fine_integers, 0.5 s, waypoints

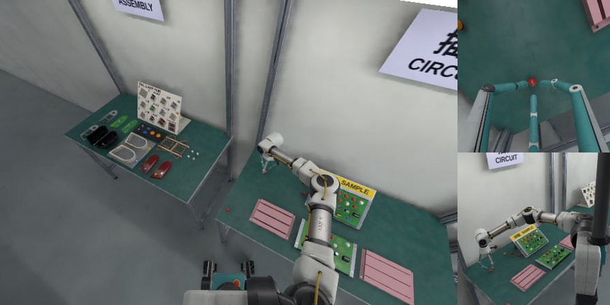R 712 -244 817, 0 0 -100, -4 100 0, 29, tips 0 -21 199, 18 10 200, -18 10 200. Base. Camera 78 -7 1881, 58 1 -81, 0 -100 0
71184,-24440,81691,-697,31387,-48,2933,0,-2101,19947,1828,1036,19989,-1841,1048,19975,0,0,0

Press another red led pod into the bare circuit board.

71220,-24764,80472,-690,31386,103,2892,0,-2046,19944,1832,1050,19984,-1855,1045,19970,17,-8,6
